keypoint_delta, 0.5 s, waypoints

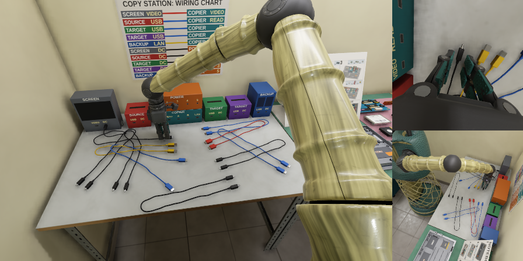R -148 578 667, 7 100 1, 11 0 -99, 26. Base. Head -18 40. Camera 1413, 0 64 77, 100 0 0

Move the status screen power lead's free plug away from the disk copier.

R500516499499500501499500501 B500500500
